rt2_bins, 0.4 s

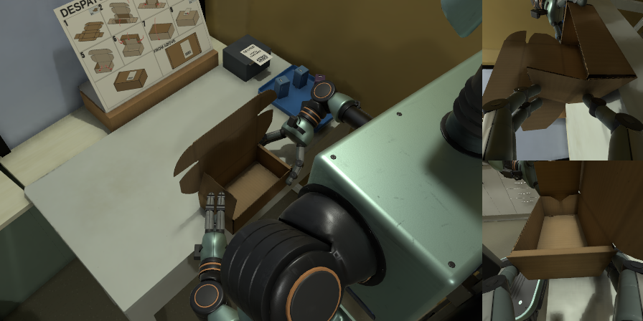R 438 -103 40, -13 87 -47, 99 15 0, 117, tips 0 -67 146, 12 67 147, -12 66 147. L 384 112 95, 79 -60 -17, -13 10 -99, 61, tips 0 39 145, 12 -40 147, -12 -38 147. Base. Camera -22 375 926, 47 -38 -80, -60 -80 3

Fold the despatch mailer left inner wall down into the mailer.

0 128 128 128 128 128 128 49 128 128 128 128 128 128 128 128 128 128 126 127 129 130 128 142 128 125 128 128 131 128 128 131 128 128 128 128
